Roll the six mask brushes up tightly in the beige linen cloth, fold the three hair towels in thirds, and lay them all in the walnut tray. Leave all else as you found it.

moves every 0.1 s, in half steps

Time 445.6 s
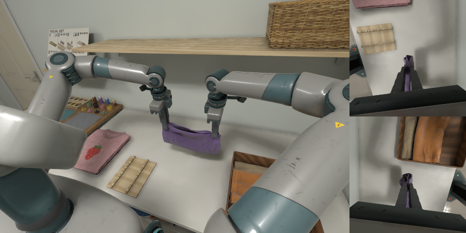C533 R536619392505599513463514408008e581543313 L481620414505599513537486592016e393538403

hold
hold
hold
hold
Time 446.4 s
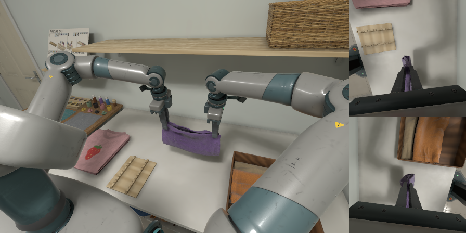C533 R536619392505599513463514408008e581543313 L481620414505599513537486592016e393538403

hold
hold
hold
hold
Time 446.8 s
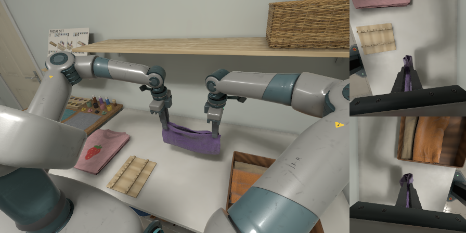C533 R536619392505599513463514408008e581543313 L481620414505599513537486592016e393538403

hold
hold
hold
hold
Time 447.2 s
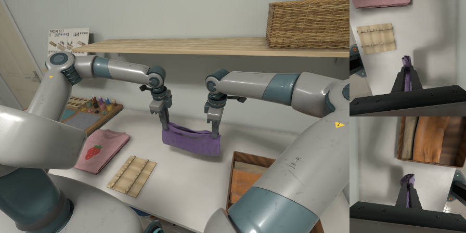C533 R536619392505599513463514408008e581543313 L481620414505599513537486592016e393538403

B500500498
B499499489
B496498474
R500498496 B494497458
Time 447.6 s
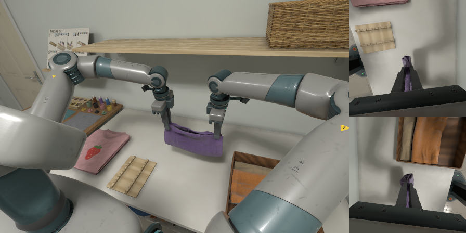C533 R539620388506599513460514409008e582543308 L485620412506599512540486591016e397538404

B492496444
B491495434
L501498497 B490494428
B490494427
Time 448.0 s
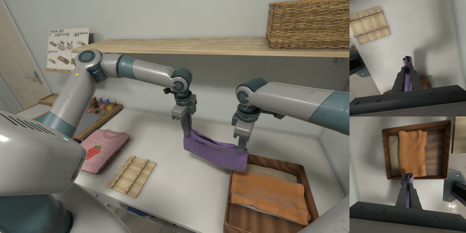C533 R559620363508599512445514418008e587543277 L510619396508599511556486582016e422538405

B491495429
B492496436
B493496446
B494497461
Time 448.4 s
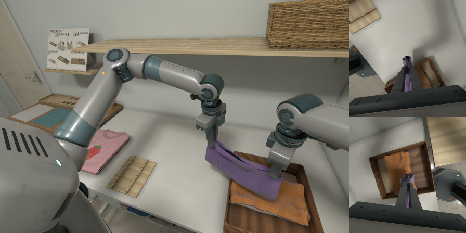C533 R574620335510599510431514430008e585543245 L532619376510599510570486570016e447538401

B497498477
hold
hold
hold
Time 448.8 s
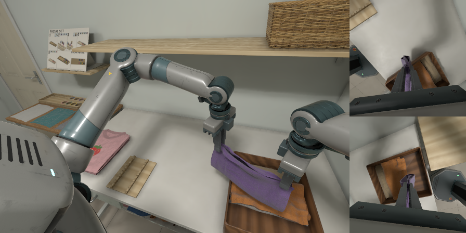C533 R577620328510599510428514432008e584543239 L536620372510599509573486567016e452538400

hold
R498496496500502500500
hold
hold
